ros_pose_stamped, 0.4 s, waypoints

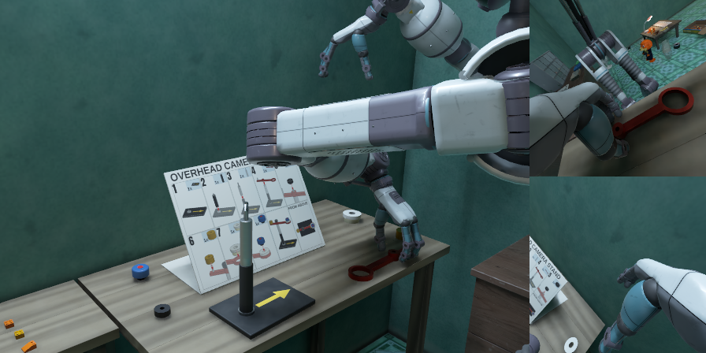R 592 -383 467, 0 0 -100, 100 0 0, 119, tips 21 -14 152, 34 130 154, 9 130 155. L 350 -191 28, 0 0 -100, 95 -31 0, 54, tips 22 -21 153, 34 -95 155, 9 -95 154. Camera 33 1043 627, 48 -82 -31, -86 -51 1
right_pose: {position: {x: 0.5922, y: -0.3825, z: 0.4671}, orientation: {x: -0.707, y: -0.707, z: -0.001, w: 0.001}}
right_gripper: {position: 0.1190}
right_thumb: {thumb_x: 0.0213, thumb_y: -0.0136, thumb_z: 0.1519}
right_index: {index_x: 0.0338, index_y: 0.1297, index_z: 0.1536}
right_middle: {middle_x: 0.0089, middle_y: 0.1302, middle_z: 0.1545}
left_pose: {position: {x: 0.3505, y: -0.1910, z: 0.0281}, orientation: {x: -0.808, y: -0.588, z: -0.001, w: 0.002}}
left_gripper: {position: 0.0536}
left_thumb: {thumb_x: 0.0216, thumb_y: -0.0211, thumb_z: 0.1531}
left_index: {index_x: 0.0336, index_y: -0.0952, index_z: 0.1548}
left_middle: {middle_x: 0.0090, middle_y: -0.0949, middle_z: 0.1544}

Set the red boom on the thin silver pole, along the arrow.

right_pose: {position: {x: 0.5920, y: -0.3822, z: 0.4674}, orientation: {x: -0.707, y: -0.707, z: -0.001, w: 0.001}}
right_thumb: {thumb_x: 0.0212, thumb_y: -0.0135, thumb_z: 0.1519}
right_index: {index_x: 0.0339, index_y: 0.1297, index_z: 0.1536}
right_middle: {middle_x: 0.0083, middle_y: 0.1302, middle_z: 0.1545}
left_pose: {position: {x: 0.3512, y: -0.1909, z: 0.0236}, orientation: {x: -0.808, y: -0.589, z: -0.001, w: 0.001}}
left_gripper: {position: 0.0521}
left_thumb: {thumb_x: 0.0216, thumb_y: -0.0230, thumb_z: 0.1531}
left_index: {index_x: 0.0336, index_y: -0.0933, index_z: 0.1548}
left_middle: {middle_x: 0.0090, middle_y: -0.0934, middle_z: 0.1544}
